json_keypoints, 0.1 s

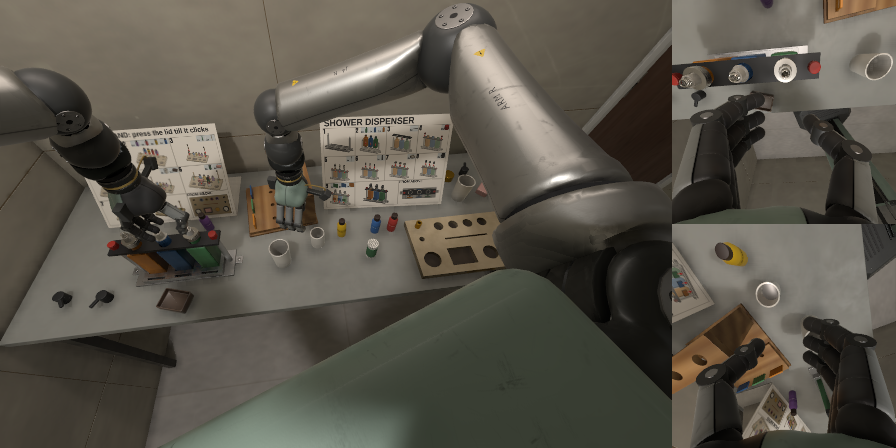R 550 -122 168, -1 0 -100, -77 63 0, 44, tips 0 -32 145, 23 30 147, 0 30 147, -23 30 147. L 579 166 253, 0 0 -100, -46 -89 0, 44, tips 0 32 145, 23 -30 147, 0 -30 147, -23 -30 147. Base. Head -26 55. Camera 122 -29 743, 51 -25 -82, -43 -90 0
{"right": {"points": [551.0, -121.7, 287.8, 575.1, -142.4, 167.8, 525.5, -101.7, 167.9], "thumb": [0.0, -31.8, 144.8], "index": [23.0, 30.1, 146.9], "middle": [0.0, 30.0, 146.7], "ring": [-23.0, 30.1, 146.8]}, "left": {"points": [578.4, 166.0, 373.4, 564.3, 137.6, 253.3, 593.6, 194.7, 253.5], "thumb": [0.0, 31.7, 144.8], "index": [23.0, -30.3, 146.5], "middle": [0.0, -30.2, 146.6], "ring": [-23.0, -30.1, 146.6]}, "base": [0.0, 0.0, 0.000], "head": [-0.446, 0.959]}

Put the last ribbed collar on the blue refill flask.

{"right": {"points": [551.0, -122.5, 287.7, 575.0, -143.0, 167.6, 525.6, -102.5, 167.8], "thumb": [0.0, -32.0, 144.6], "index": [23.0, 30.4, 146.9], "middle": [0.0, 29.8, 146.7], "ring": [-23.0, 30.6, 146.7]}, "left": {"points": [578.4, 165.0, 373.5, 564.5, 137.1, 253.4, 593.6, 193.6, 253.7], "thumb": [0.0, 31.4, 144.7], "index": [23.0, -30.4, 146.6], "middle": [0.0, -30.5, 146.5], "ring": [-23.0, -29.2, 147.0]}, "base": [-15.6, -60.9, 0.034]}
